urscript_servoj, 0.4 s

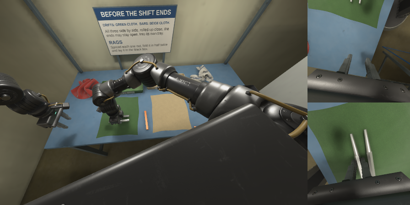R joints 80 -15 -114 70 -67 -3 104, 454 79 17, 0 0 -100, 96 -30 0, 15. L joints 105 42 -126 108 -63 3 46, 493 329 140, 0 0 -100, -95 30 0, 40. Torso joints 837. Base. Head -23 57. Camera 115 -26 669, 50 -21 -84, -39 -92 0
servoj([1.3902, -0.2663, -1.9909, 1.2285, -1.1626, -0.0450, 1.8231]) # right
rq_move(220) # right
servoj([1.8315, 0.7309, -2.1918, 1.8868, -1.0910, 0.0454, 0.8028]) # left
rq_move(162) # left
set_torso([0.837])
set_base([0.000, 0.000, 0.0000])
set_head([-0.4010, 1.0013])

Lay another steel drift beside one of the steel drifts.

servoj([1.3881, -0.2673, -1.9915, 1.2278, -1.1625, -0.0463, 1.8237]) # right
rq_move(185) # right
set_base([0.000, 0.000, 0.0001])
set_head([-0.3987, 1.0006])
